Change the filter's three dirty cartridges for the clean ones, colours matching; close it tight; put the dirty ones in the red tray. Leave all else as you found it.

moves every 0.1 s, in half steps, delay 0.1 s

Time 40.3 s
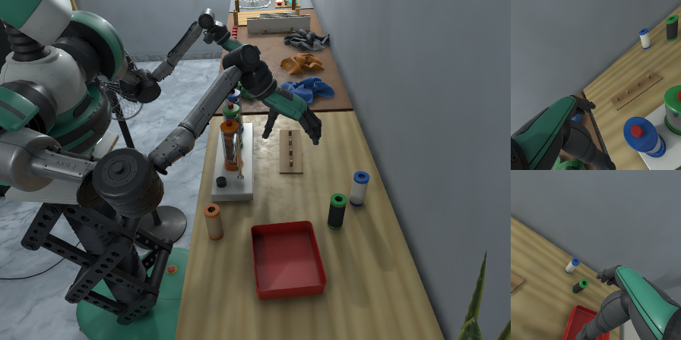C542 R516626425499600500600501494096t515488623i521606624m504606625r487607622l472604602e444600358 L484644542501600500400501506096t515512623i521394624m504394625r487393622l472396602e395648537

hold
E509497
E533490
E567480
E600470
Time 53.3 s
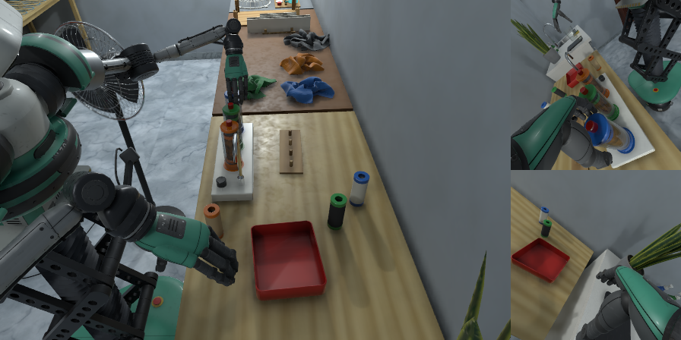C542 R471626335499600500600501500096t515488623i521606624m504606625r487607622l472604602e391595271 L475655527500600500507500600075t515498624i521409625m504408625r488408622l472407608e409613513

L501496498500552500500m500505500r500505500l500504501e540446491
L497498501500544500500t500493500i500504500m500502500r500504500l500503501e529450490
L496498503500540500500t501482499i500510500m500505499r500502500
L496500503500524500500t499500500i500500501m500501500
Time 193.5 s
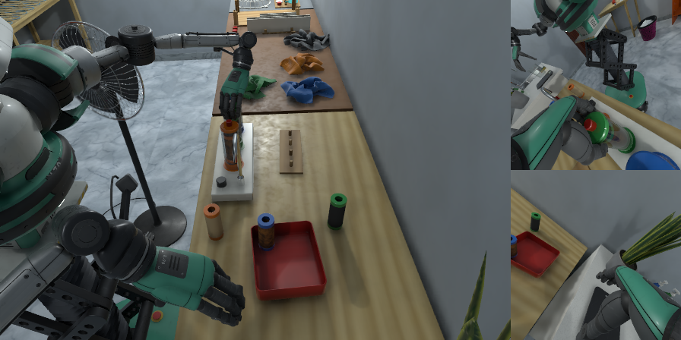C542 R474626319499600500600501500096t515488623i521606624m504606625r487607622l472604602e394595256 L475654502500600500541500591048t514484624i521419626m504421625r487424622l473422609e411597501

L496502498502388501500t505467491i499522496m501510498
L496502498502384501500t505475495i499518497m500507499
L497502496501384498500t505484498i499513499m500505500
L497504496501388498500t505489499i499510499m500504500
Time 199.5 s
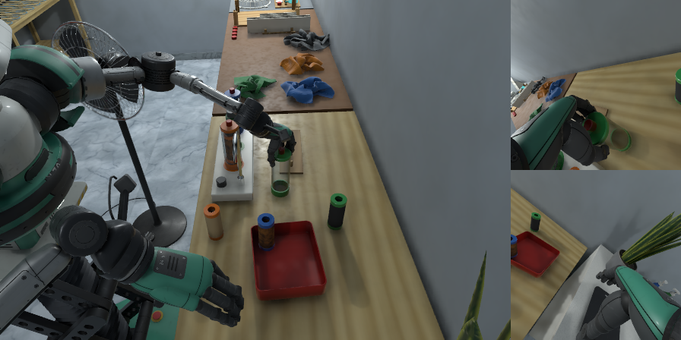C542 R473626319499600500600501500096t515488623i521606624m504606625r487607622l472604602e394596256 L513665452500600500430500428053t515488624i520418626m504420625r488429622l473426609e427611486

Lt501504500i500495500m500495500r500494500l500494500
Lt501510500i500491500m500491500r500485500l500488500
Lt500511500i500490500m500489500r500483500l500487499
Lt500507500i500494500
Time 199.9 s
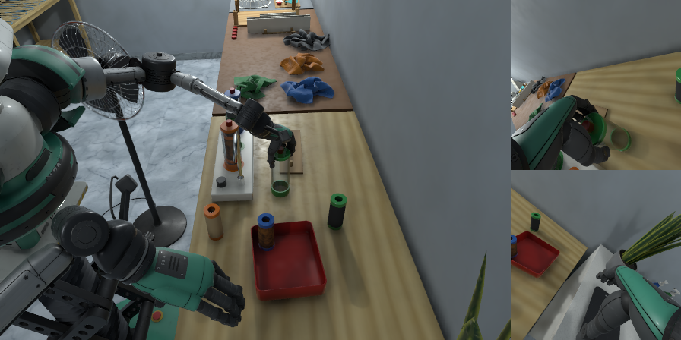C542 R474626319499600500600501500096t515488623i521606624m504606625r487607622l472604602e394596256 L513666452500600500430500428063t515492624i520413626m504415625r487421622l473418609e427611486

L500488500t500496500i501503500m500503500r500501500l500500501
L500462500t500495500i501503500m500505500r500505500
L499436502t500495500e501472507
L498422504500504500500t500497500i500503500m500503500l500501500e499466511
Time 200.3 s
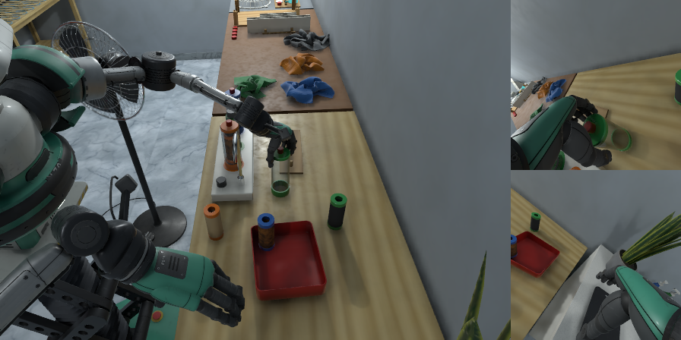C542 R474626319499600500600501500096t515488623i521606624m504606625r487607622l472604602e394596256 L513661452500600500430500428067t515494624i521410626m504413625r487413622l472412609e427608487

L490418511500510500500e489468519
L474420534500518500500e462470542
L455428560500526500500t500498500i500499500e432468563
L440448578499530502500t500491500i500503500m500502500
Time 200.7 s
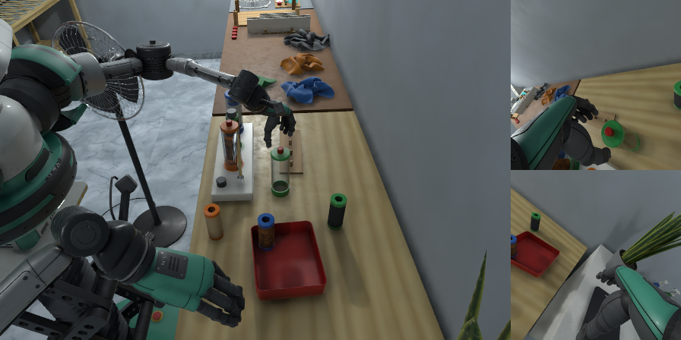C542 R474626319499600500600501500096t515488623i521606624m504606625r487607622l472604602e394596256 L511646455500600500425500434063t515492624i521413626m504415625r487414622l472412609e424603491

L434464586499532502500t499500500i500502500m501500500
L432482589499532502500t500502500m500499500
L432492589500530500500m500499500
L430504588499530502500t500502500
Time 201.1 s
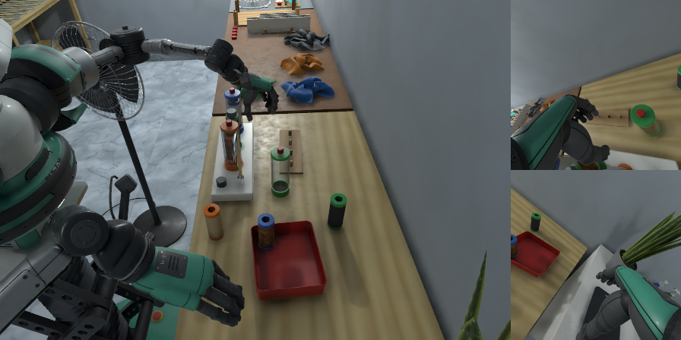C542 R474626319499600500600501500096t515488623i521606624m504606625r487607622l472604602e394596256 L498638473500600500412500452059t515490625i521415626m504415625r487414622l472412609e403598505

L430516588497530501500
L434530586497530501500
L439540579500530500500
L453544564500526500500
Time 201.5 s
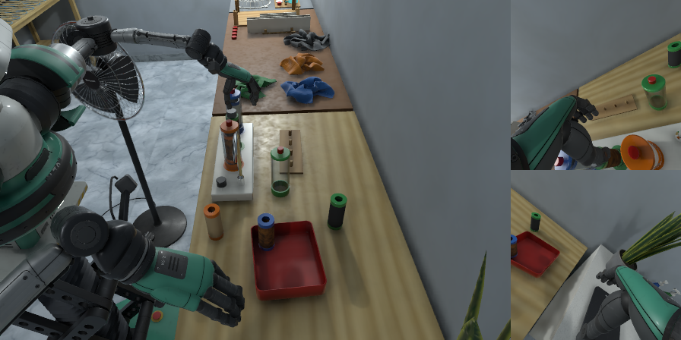C542 R474626319499600500600501500096t515488623i521606624m504606625r487607622l472604602e394596256 L483641491500600500404500473061t515491625i521415626m504415625r487414622l472412609e378591510

L467540544500518500500
L485522522
L497506505500502500500
hold
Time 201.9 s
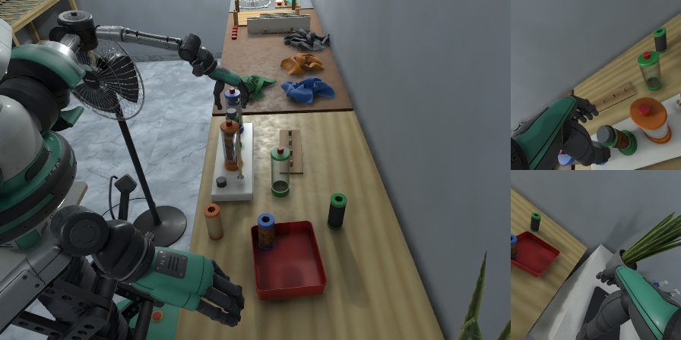C542 R474626319499600500600501500096t515488623i521606624m504606625r487607622l472604602e394596256 L476648501500600500401500487062t515491625i521415626m504415625r487414622l472412609e368588510

hold
hold
L498516499
L497534501
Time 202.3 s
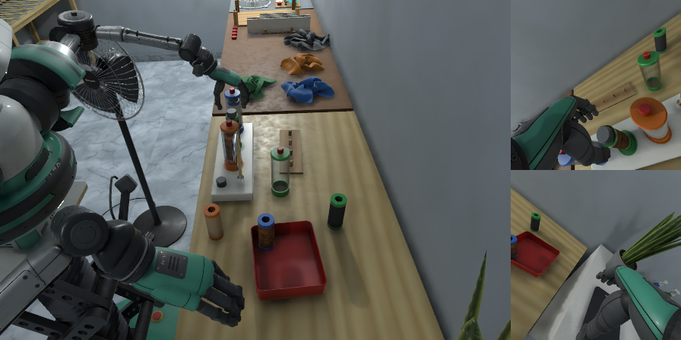C542 R474626319499600500600501500096t515488623i521606624m504606625r487607622l472604602e394596256 L476648501500600500401500487062t515491625i521415626m504415625r487414622l472412609e369588510

L496542500
L497540501t500498500i500501500m500503500r500503500l500503500
L497538501t500496500i500503500m500505500r500505500l500505500
L497532501t500496500m500505500r500505500
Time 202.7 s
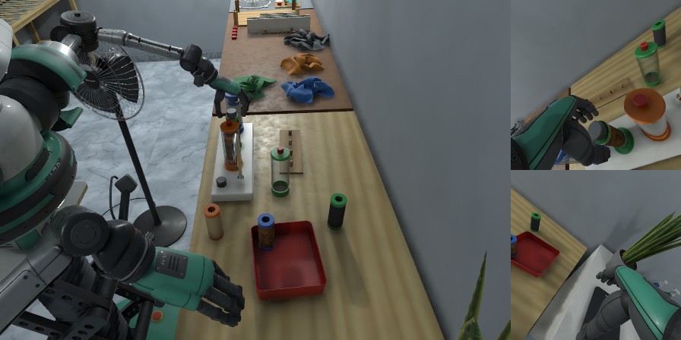C542 R474626319499600500600501500096t515488623i521606624m504606625r487607622l472604602e394596256 L475657501500600500401500487060t515491625i521415626m504416625r487415622l473414609e369589510

L498518499t500496500i500504500l500503500
Lt500500499i500500499m500501500r500502500
L500500500t500493499i500503499m500502499
L500500500t500499500i500502500m500502500r500502500l500502500
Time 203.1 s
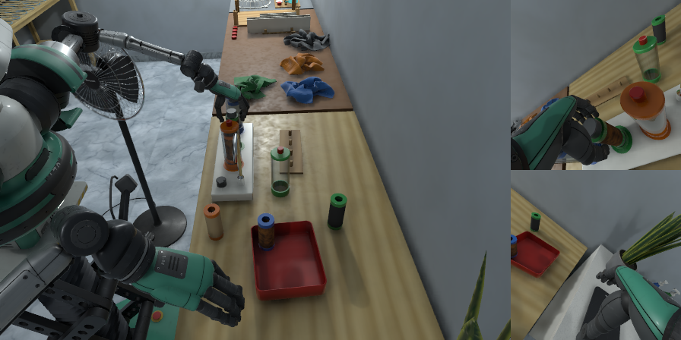C542 R474626319499600500600501500096t515488623i521606624m504606625r487607622l472604602e394596256 L475661501500600500401500486053t515487624i521418625m504420625r488420622l472418609e370589510

Lt500494500i500508500m500508500r500507500l500507500
Li500511500m500510500r500510500l500510500
Lt500496500i500505500m500505500r500505500l500504500
Lt500497500i500505500m500501500r500505500l500504500
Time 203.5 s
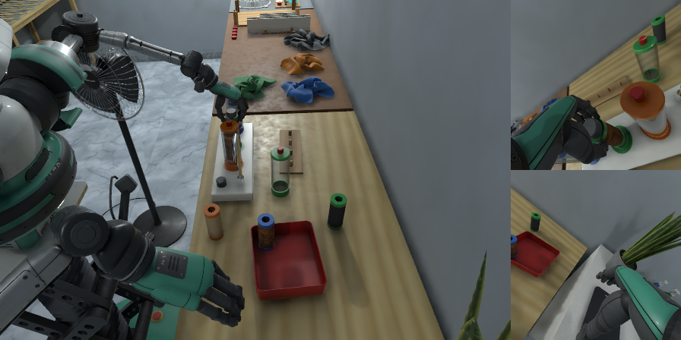C542 R474626319499600500600501500096t515488623i521606624m504606625r487607622l472604602e394596256 L475661501500600500401500486039t515482624i521427625m504428625r488428622l472426609e370589510

Lt500495500i500502500m500501500r500504500l500504500
Lt501485498i499507499m500504499
Lt502476494i499511497m500507498
Lt502475494i499513497m500508498
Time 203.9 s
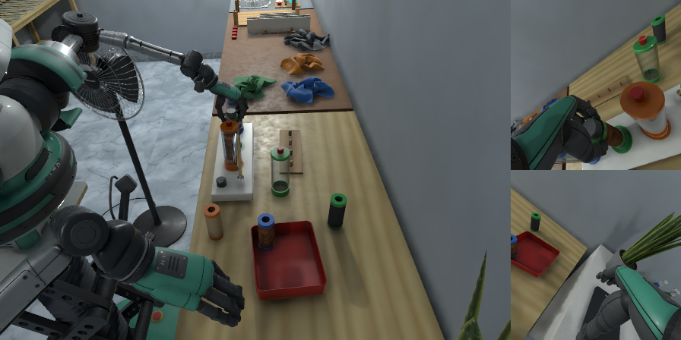C542 R474626319499600500600501500096t515488623i521606624m504606625r487607622l472604602e394596256 L475661501500600500401500486037t515480624i521428626m504428625r488432622l472430609e370589510

Lt502475493i500516496m501511497r500502500l500502500
Lr500503500l500503500
Lt501476493
hold
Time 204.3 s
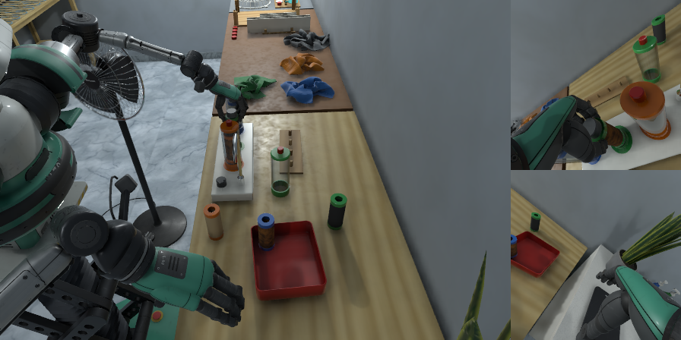C542 R474626319499600500600501500096t515488623i521606624m504606625r487607622l472604602e394596256 L475661501500600500401500487036t516479624i522428625m504428626r488434622l472432609e370589510

L500494500
L500472500500494500500e491504500
L500444500500488500500
L500426500500478500500
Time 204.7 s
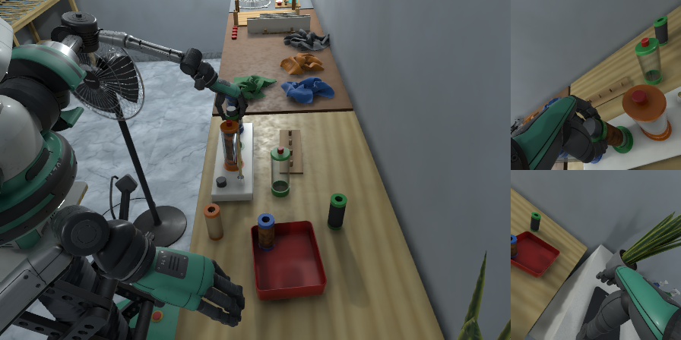C542 R474626319499600500600501500096t515488623i521606624m504606625r487607622l472604602e394596256 L475655501500600500402500482036t516479624i522428625m504428626r488435622l472433609e369589510

L500422500500472500500
L500420500500468500500
L502420501502468501500
L502420501502470501500
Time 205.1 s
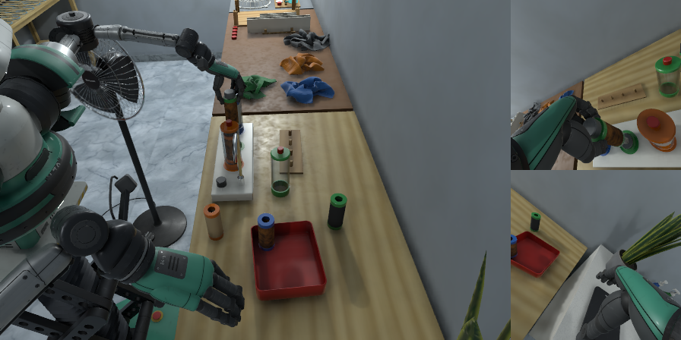C542 R474626319499600500600501500096t515488623i521606624m504606625r487607622l472604602e394596256 L475641502500600500407500464036t516479624i522428625m504428626r488435622l472433609e368589510

L504422495500474500500
L512428475500484500500
L524438450
L536456426
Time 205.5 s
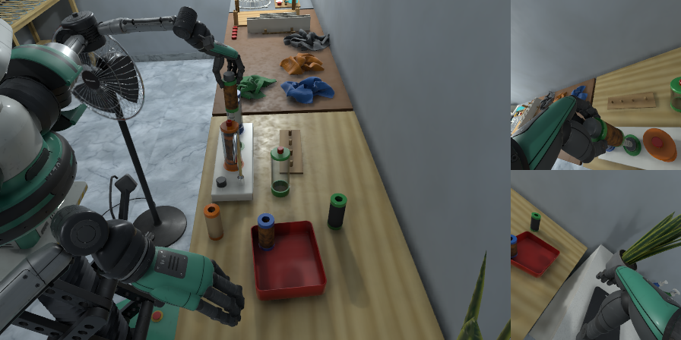C542 R473626319499600500600501500096t515488623i521606624m504606625r487607622l472604602e394596256 L477625498500600500414500450036t515479624i522428625m504428626r488435622l472433609e373589510

L544472410
L547482403
L548486401
L546490400e595510473
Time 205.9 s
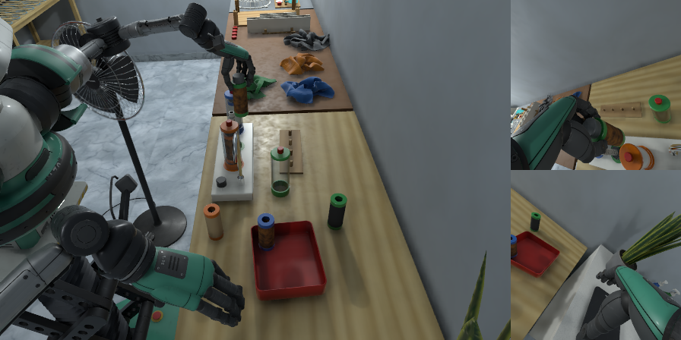C542 R474626319499600500600501500096t515488623i521606624m504606625r487607622l472604602e394596256 L486620480500600500413500450036t515479624i522428625m504428626r488435622l472433609e390593509

L545494402
L545498402
L546504400
L548506401
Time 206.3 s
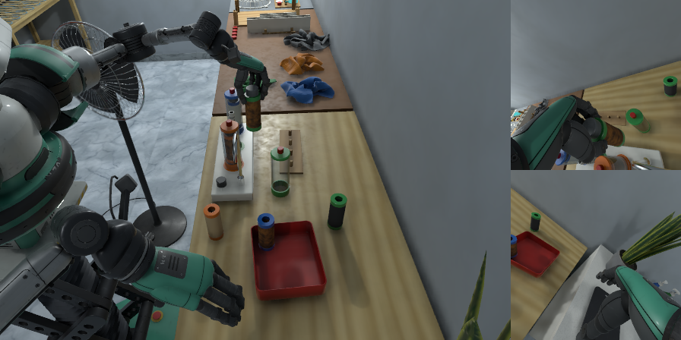C542 R474626319499600500600501500096t515488623i521606624m504606625r487607622l472604602e394595256 L496619459500600500413500450036t515479624i522428625m504428626r488435622l472433609e410595502

L547510403e577504442
L544516404e570502438
L544520404e566504432
L544524406
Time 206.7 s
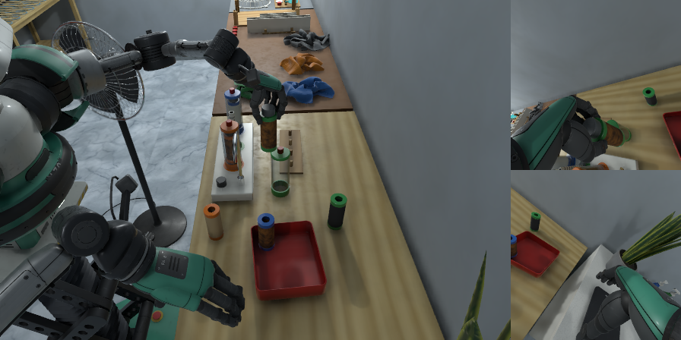C542 R474626319499600500600501500096t515488623i521606624m504606625r487607622l472604602e394596256 L507623435499600500413499450036t515479624i522428625m504428626r488435622l472433609e431597485

L543530407
L542538409
L541544411
L538552416
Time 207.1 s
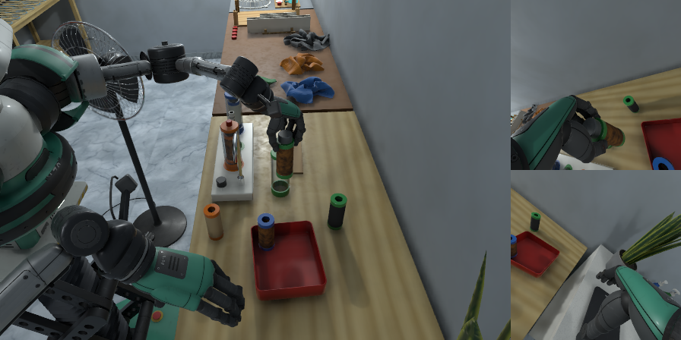C542 R474626319499600500600501500096t515488623i521606624m504606625r487607622l472604602e394596256 L515629418499600500413499450036t515479624i522428625m504428626r488435622l472433609e439599473

L536558422e526514428
L529558436
L522548455
L511530477
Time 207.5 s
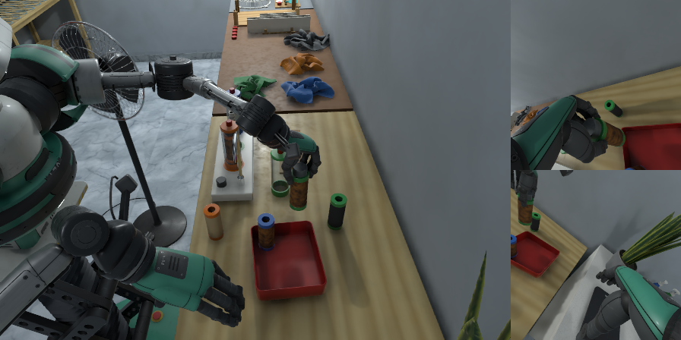C542 R474626319499600500600501500096t515488623i521606624m504606625r487607622l472604602e394595256 L523643402499600500413499450036t515479624i522428625m504428626r488435622l472433609e446603455

hold
hold
L498498504501500498500
hold
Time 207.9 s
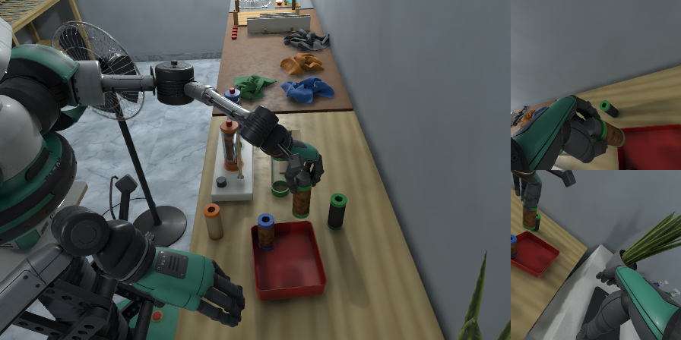C542 R474626319499600500600501500096t515488623i521606624m504606625r487607622l472604602e394595256 L523644401500600500413499450036t515479624i522428625m504428626r488435622l472433609e446604454

hold
L498528499
L498556499
L498576499t502476494
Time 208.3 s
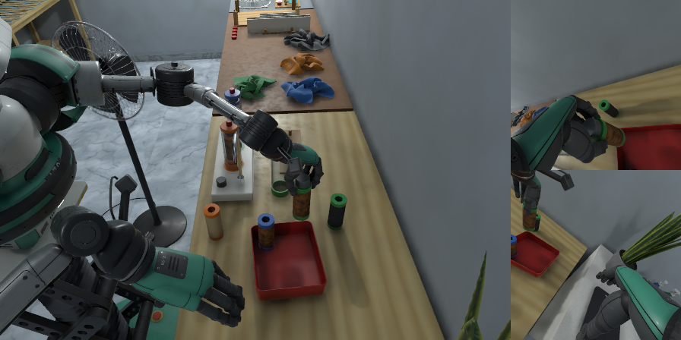C542 R474626319499600500600501500096t515488623i521606624m504606625r487607622l472604602e394595256 L523648401500600500413500450036t515479624i522428625m504428626r488435622l472433609e446605454

L500576500
L500580500e495528496
L499578497
L498568499
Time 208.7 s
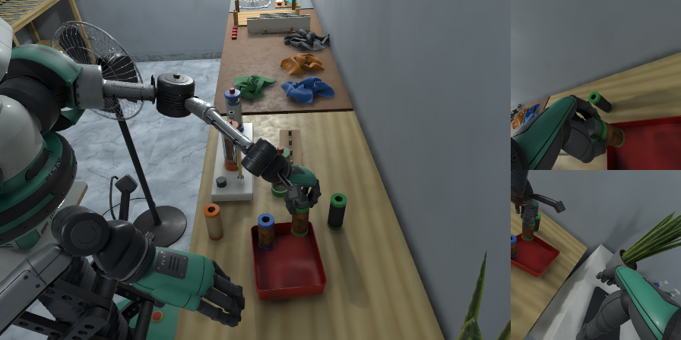C542 R474626319499600500600501500096t515488623i521606624m504606625r487607622l472604602e394596256 L523665401500600500413500450036t516479624i522428625m504428626r488435622l472433609e445612453

L498554499t502481496i499511498m500508498
L499532502t501493499i500504499m500503499
L500510500500498500500t500501500i500499500m500499500r500499500l500499500
Li500499500m500498500r500498500l500498500
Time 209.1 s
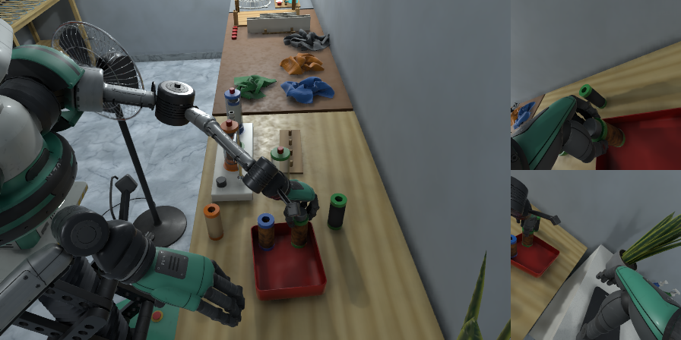C542 R474626319499600500600501500096t515488623i521606624m504606625r487607622l472604602e394596256 L523675401500600500414500450037t516480624i522428626m504428626r488435622l472433609e444616451

Lt499501500i500498500m500498500r500497500l500497500
Lt500502500i500498500m500498500r500497500l500497500
Lt500506500i500495500m500495500r500493500l500493500
Lt500509500i500491500m500491500r500485500l500485500
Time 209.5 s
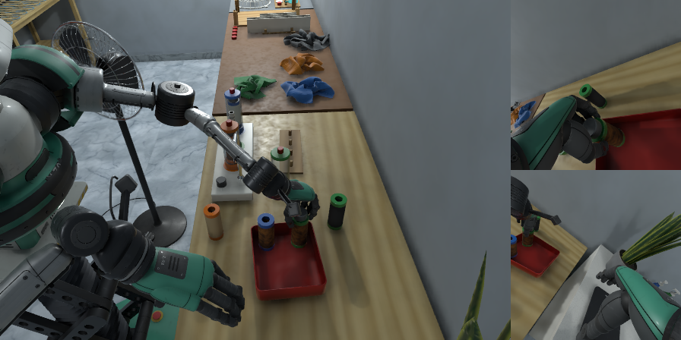C542 R474626319499600500600501500096t515488623i521606624m504606625r487607622l472604602e394596256 L523675401500600500414500449042t516482624i522425626m504425626r488432622l472430609e444616451

Lt499507500i499493500r500486500l501488500
Lt499503500l501492500
L500494500m500500499l500497499
L500474500t500502500i500497500m500498500r500496500l500496500
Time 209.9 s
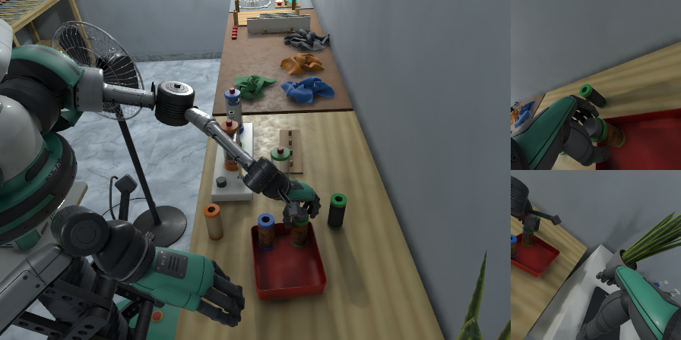C542 R474626319499600500600501500096t515488623i521606624m504606625r487607622l472604602e394596256 L523675401500600500414500449057t515490624i521418626m504417626r487417622l473416610e444616451

L500450500m500498500r500497500
L504434502500504500500l500497500
L510432507500512500500e505466518
L529446518500522500500
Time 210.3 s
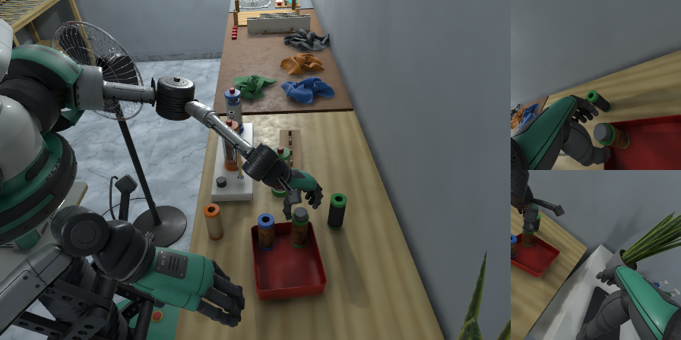C542 R474626319499600500600501500096t515488623i521606624m504606625r487607622l472604602e394596256 L524662401500600500412500452061t515491625i521415626m504415626r487414622l473412609e445611453

L550462529500530500500
L562482537499534502500
L567496537497534501500
L566508539498534499500
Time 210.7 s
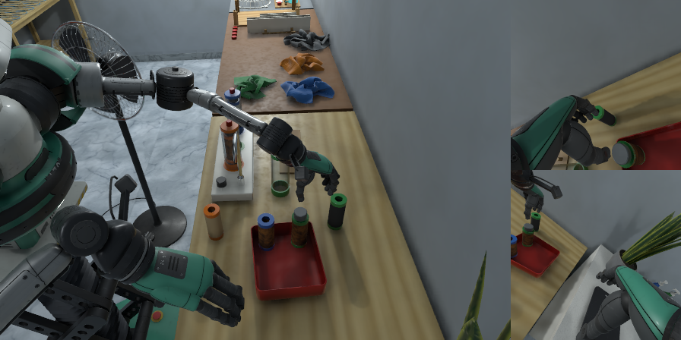C542 R474626319499600500600501500096t515488623i521606624m504606625r487607622l472604602e394596256 L534657407499600500404499471061t515491625i521415626m504415626r487414622l472412609e445608455

L563516535499534497500
L556526532501532498500
L545532526500528500500
L524524514498518499500
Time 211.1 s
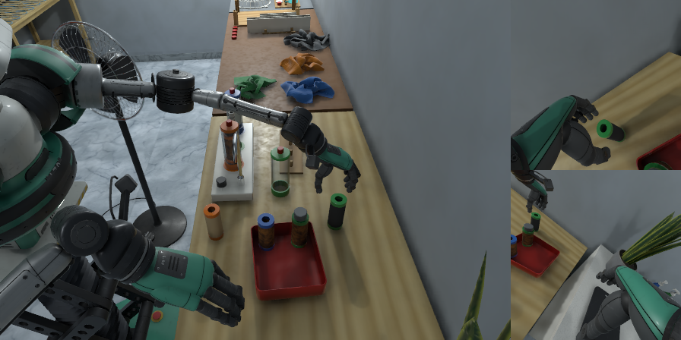C542 R474626319499600500600501500096t515488623i521606624m504606625r487607622l472604602e394596256 L547661415499600500400499495061t515491625i521415626m504415626r487414622l472412609e446608451

hold
L500502500
L500500500501500498500
L500500500
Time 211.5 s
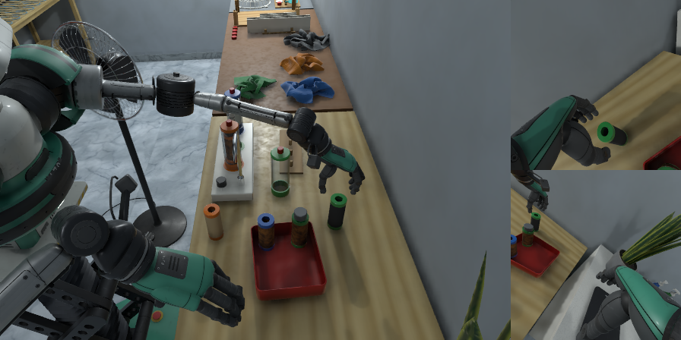C542 R474626319499600500600501500096t515488623i521606624m504606625r487607622l472604602e394596256 L549663416500600500400500500061t515491625i521415626m504415626r487414622l472412609e446609449

L500502500
L505514503
L511530505
L510540503
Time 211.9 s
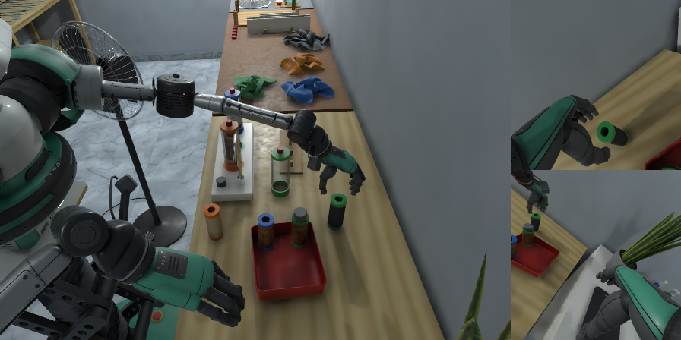C542 R474626319499600500600501500096t515488623i521606624m504606625r487607622l472604602e394596256 L550666416500600500400500500061t515491625i521415626m504415626r487414622l472412609e446609448

L504542502t500497500i500502500m500503500r500503500l500503500
L500540500t500495500i500504500m500505500r500505500l500505500
L500534500i500504500
L500518500i500504500r500503500l500503500
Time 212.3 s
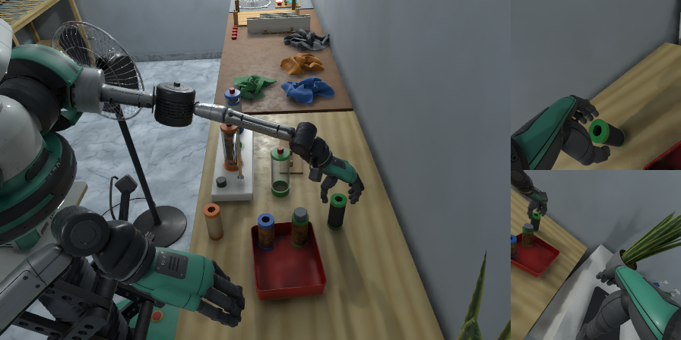C542 R474626319499600500600501500096t515488623i521606624m504606625r487607622l472604602e394596256 L551675416500600500400500500054t515488625i521418626m504419626r487418622l473417609e446613441

L498506499t500494499m500502499r500502500
Lt500499500m500501500
Lt500494499i500504499m500503499r500506500l500506500
Lt500499500i500502500m500502500r500502500l500501500
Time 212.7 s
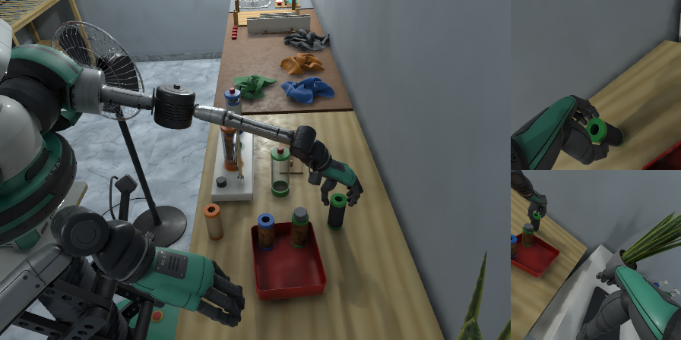C542 R474626319499600500600501500096t515488623i521606624m504606625r487607622l472604602e394596256 L550676416500600500400500500049t515484624i521420626m504421625r488420622l473418609e446613441

Lt500496500i500507500m500507500r500505500l500506500
Lt500497500i500504500m500504500r500505500
Li500505500m500505500
Lt500501500i500501500m500505500r500505500l500504500
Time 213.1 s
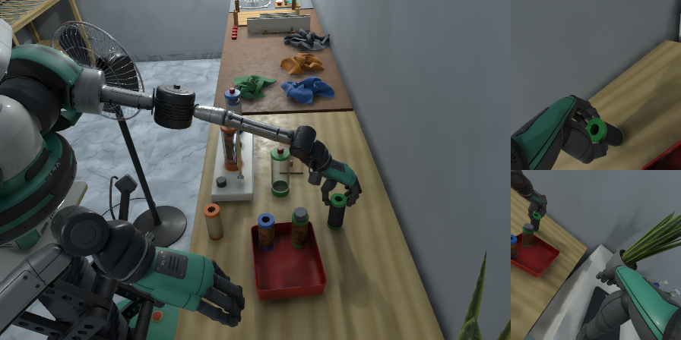C542 R474626319499600500600501500096t515488623i521606624m504606625r487607622l472604602e394596256 L550676416500600500400500500040t515481624i521426625m504426625r488427622l472424609e446613441

Lt500494500i500504500m500502500r500504500l500505500
Lt501483497i500508498m500503499
Lt501477495i500511498m500503499
Lt501483496i499509498
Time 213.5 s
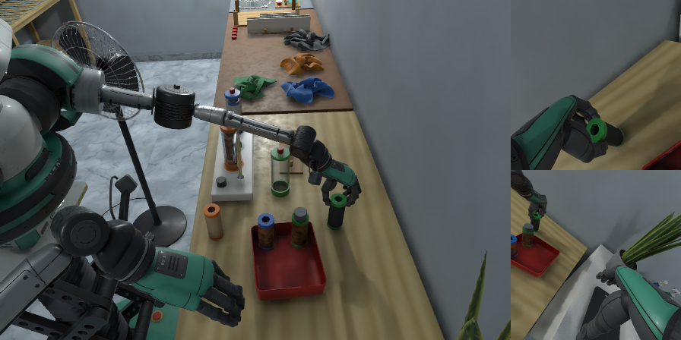C542 R474626319499600500600501500096t515488623i521606624m504606625r487607622l472604602e394596256 L550676416500600500400500500037t515479624i521426625m504427625r488431622l472429609e446613441

Lt501483496i499512498m500507498r500502500l500502500
Lt502483496
Lt502482496i500513497
hold
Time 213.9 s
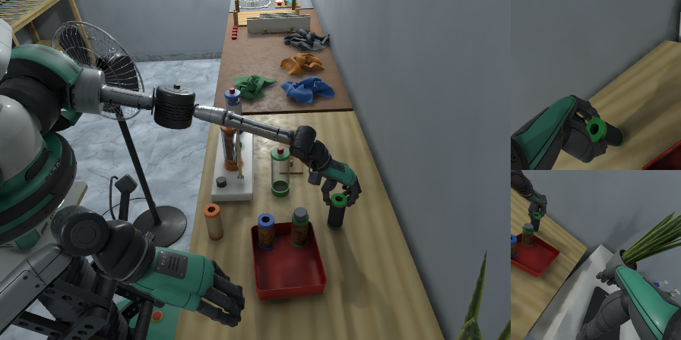C542 R474626319499600500600501500096t515488623i521606624m504606625r487607622l472604602e394596256 L550676416500600500400500500036t515478624i521426626m504427625r488433622l472431609e446613441

Lt501481495i499513497
L500494500t501480495i499513497
L500468500t502479495
L499438502500498500500i499514497m501507498
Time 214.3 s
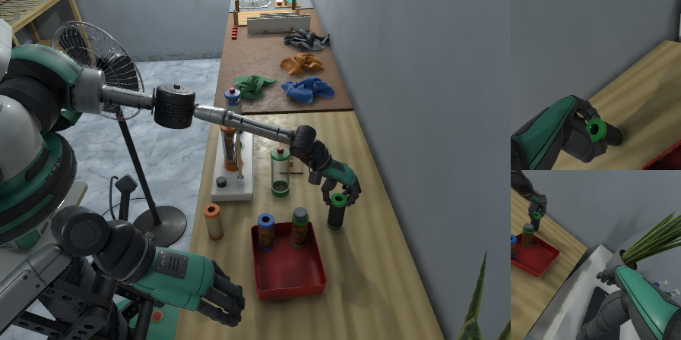C542 R474626319499600500600501500096t515488623i521606624m504606625r487607622l472604602e394596256 L550674416500600500400500500036t515479624i521427625m504428625r488433622l472431609e446613443

L493410510t502477494m501508498e504466551
L487396518500498500500t502476494i499515497e499458562
L476394531500498500500t502475493e495460571
L467398540499496502500
